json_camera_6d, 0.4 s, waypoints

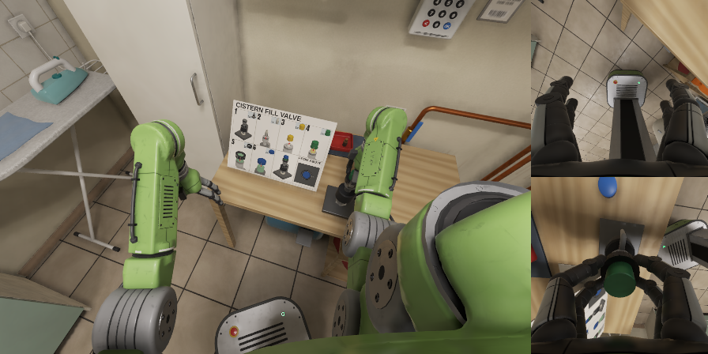R 311 4 787, 0 57 82, -17 81 -56, 36, tips 19 -25 145, 18 27 146, -18 27 146, -18 -26 146. L -207 75 643, 0 57 82, 96 -24 16, 126, tips 18 74 147, 18 -74 147, -18 -74 147, -18 74 147. Base. Camera 839, 0 -57 -82
{"right": {"position": [0.311, 0.004, 0.787], "rotation": [0.986, 0.137, -0.093, -0.166, 0.811, -0.561], "gripper": 0.036, "thumb": [0.019, -0.025, 0.145], "index": [0.018, 0.027, 0.146], "middle": [-0.018, 0.027, 0.146], "ring": [-0.018, -0.026, 0.146]}, "left": {"position": [-0.207, 0.075, 0.643], "rotation": [-0.289, -0.788, 0.543, 0.957, -0.237, 0.164], "gripper": 0.126, "thumb": [0.018, 0.074, 0.147], "index": [0.018, -0.074, 0.147], "middle": [-0.018, -0.074, 0.147], "ring": [-0.018, 0.074, 0.147]}, "base": [0.000, 0.000, 0.000]}

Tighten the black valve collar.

{"right": {"position": [0.310, 0.004, 0.787], "rotation": [0.415, 0.750, -0.515, -0.910, 0.340, -0.238], "gripper": 0.022, "thumb": [0.018, -0.009, 0.140], "index": [0.018, 0.002, 0.137], "middle": [-0.018, 0.002, 0.137], "ring": [-0.018, -0.001, 0.137]}, "left": {"position": [-0.208, 0.075, 0.643], "rotation": [-0.289, -0.788, 0.544, 0.957, -0.238, 0.164], "gripper": 0.126, "thumb": [0.018, 0.074, 0.147], "index": [0.018, -0.074, 0.147], "middle": [-0.018, -0.074, 0.147], "ring": [-0.018, 0.074, 0.147]}, "base": [0.000, 0.000, 0.000]}
